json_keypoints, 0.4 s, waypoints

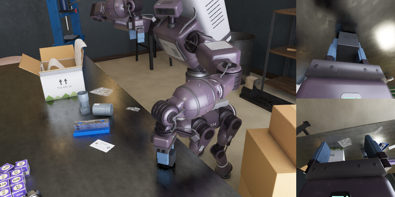R 460 8 296, 0 0 -100, 0 100 0, 94. L 669 674 27, 0 -1 -100, 76 65 -1, 40. Camera 1031 1315 602, -39 -82 -43, -89 45 -4
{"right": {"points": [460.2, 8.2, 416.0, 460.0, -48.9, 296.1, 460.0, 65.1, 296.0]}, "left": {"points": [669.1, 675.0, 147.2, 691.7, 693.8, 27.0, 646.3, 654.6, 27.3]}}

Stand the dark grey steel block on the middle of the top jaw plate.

{"right": {"points": [459.3, 7.4, 416.0, 459.2, -49.5, 296.0, 459.2, 64.5, 296.1]}, "left": {"points": [668.7, 674.9, 171.1, 676.3, 680.7, 51.1, 661.2, 667.6, 51.2]}}
